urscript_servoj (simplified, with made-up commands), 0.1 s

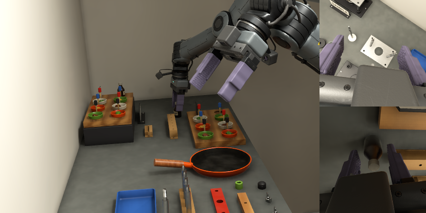R joints 29 20 70 41 32 -64 74, 354 -678 46, 14 1 -99, -11 99 0, 48. L joints -2 1 17 137 4 -90 -2, 462 384 420, 67 22 -71, 31 -95 0, 94. Torso joints 630. Base. Camera 677 1258 673, -12 -95 -30, -99 15 -7
right: servoj([0.5148, 0.3498, 1.2264, 0.7110, 0.5531, -1.1146, 1.2957])
right: rq_move(125)
left: servoj([-0.0387, 0.0142, 0.2883, 2.3940, 0.0741, -1.5745, -0.0406])
left: rq_move(0)
set_torso([0.630])
set_base([0.000, 0.000, 0.0000])

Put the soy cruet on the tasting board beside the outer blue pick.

right: servoj([0.5231, 0.3802, 1.2506, 0.6209, 0.5091, -1.0550, 1.3226])
right: rq_move(182)
set_base([0.000, 0.000, -0.0001])
